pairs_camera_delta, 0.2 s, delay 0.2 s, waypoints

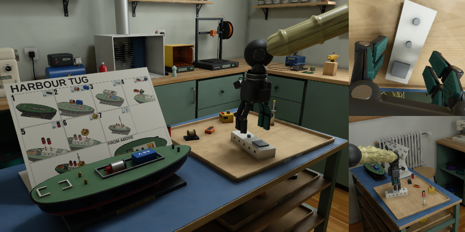R 255 31 932, 1 95 31, 94 -11 32, 74. Camera 407, -1 -95 -31

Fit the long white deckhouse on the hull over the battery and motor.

position x=+0 y=+3 z=+1 rotation rx=+0.2 ry=-0.1 rz=-0.3
